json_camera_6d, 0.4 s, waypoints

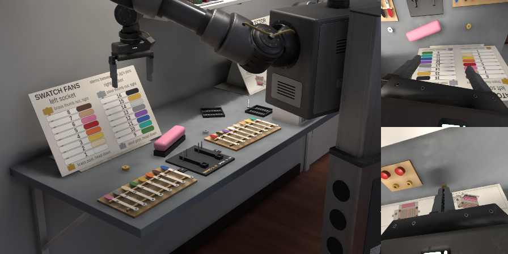R 389 -216 2376, -16 86 49, -62 29 -73, 3. L -179 -145 1710, 0 93 37, -83 21 -52, 110. Base. Camera 743, 0 -93 -37
{"right": {"position": [0.389, -0.216, 2.376], "rotation": [0.769, 0.419, -0.482, -0.618, 0.295, -0.729], "gripper": 0.003}, "left": {"position": [-0.179, -0.145, 1.710], "rotation": [0.557, 0.308, -0.771, -0.831, 0.209, -0.516], "gripper": 0.110}, "base": [0.000, 0.000, 0.000]}

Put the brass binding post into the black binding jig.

{"right": {"position": [0.354, -0.244, 2.221], "rotation": [0.774, 0.416, -0.478, -0.611, 0.292, -0.736], "gripper": 0.004}, "left": {"position": [-0.179, -0.145, 1.709], "rotation": [0.557, 0.309, -0.771, -0.831, 0.209, -0.516], "gripper": 0.110}, "base": [0.000, 0.000, 0.000]}
